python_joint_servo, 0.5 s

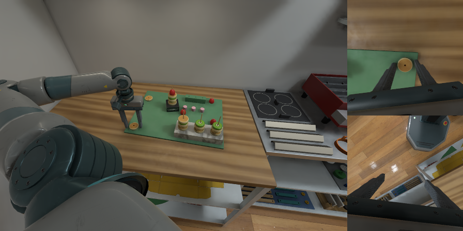R joints 83 47 -57 126 -76 115 -99, 463 -240 239, 0 0 -100, 0 100 0, 128. L joints 114 108 -122 126 -101 87 -113, 308 567 25, 0 0 -100, -73 69 0, 59. Torso joints 671. Base. Head 47 44. Camera 110 62 580, 49 53 -70, 73 -68 0
right.servo_j([1.455, 0.821, -0.995, 2.205, -1.332, 2.010, -1.728])
right.gripper.move(0.128)
left.servo_j([1.988, 1.883, -2.126, 2.206, -1.763, 1.521, -1.965])
left.gripper.move(0.059)
torso.move(0.671)
base.move(0.000, 0.000, 0.000)
head.move(0.820, 0.768)

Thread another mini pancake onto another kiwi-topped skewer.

left.servo_j([1.987, 1.883, -2.131, 2.204, -1.765, 1.514, -1.966])
left.gripper.move(0.045)
head.move(0.819, 0.768)
